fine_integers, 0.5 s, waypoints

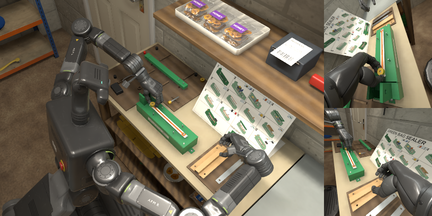R 523 -302 949, -28 44 -85, 64 75 17, 35, tips 15 22 124, 21 72 125, 4 72 125, -12 73 122, -28 74 109. L 426 95 886, -1 3 -100, -55 83 3, 16, tips 17 -31 124, 22 -66 126, 6 -59 124, -10 -41 57, -22 -41 51. Base. Camera -15 -746 2000, 32 55 -77, 86 -51 0
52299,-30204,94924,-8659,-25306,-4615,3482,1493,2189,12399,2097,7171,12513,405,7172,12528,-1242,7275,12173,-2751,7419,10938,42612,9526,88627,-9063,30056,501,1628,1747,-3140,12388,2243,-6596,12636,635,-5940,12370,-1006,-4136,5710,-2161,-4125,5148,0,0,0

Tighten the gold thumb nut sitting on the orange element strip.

52306,-30309,94938,-8657,-25316,-4621,3500,1504,2157,12405,2095,7191,12516,407,7191,12534,-1245,7267,12176,-2747,7415,10941,42262,9316,88406,5058,31019,485,54,1652,-4620,11975,2206,-5360,12252,634,-5576,12249,-979,-4264,5581,-2128,-4128,5109,38,-16,-13
